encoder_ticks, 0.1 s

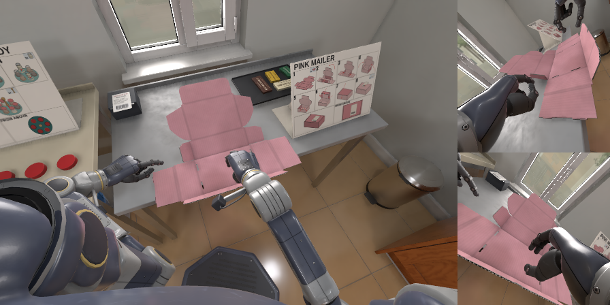R joints -3 -2 -40 116 -14 -61 14, 394 50 878, 26 15 -95, 84 46 30, 31, tips 15 24 125, 24 70 126, 6 70 126, -10 40 66, -21 39 60. L joints 36 2 29 98 62 -102 -86, 351 347 827, 34 -23 -91, -76 50 -41, 0, tips 33 -78 94, 29 -110 121, 5 -40 64, -10 -38 59, -22 -38 55. Torso joints 580. Base. Head 10 57. Camera 103 14 1428, 54 10 -84, 18 -98 0
2017,2020,1591,3367,1887,1356,2207,31,15,24,125,24,70,126,6,70,126,-10,40,66,-21,39,60,2463,2066,2375,3167,2749,884,1073,0,33,-78,94,29,-110,121,5,-40,64,-10,-38,59,-22,-38,55,580,0,0,2048,2167,2691

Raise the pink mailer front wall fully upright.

2015,1840,1635,3413,1840,1525,2141,31,15,24,124,24,69,125,6,70,126,-10,40,66,-21,39,60,2463,2066,2376,3167,2749,884,1073,0,33,-78,94,29,-110,121,5,-40,64,-10,-38,59,-22,-37,55,580,0,0,2048,2167,2691
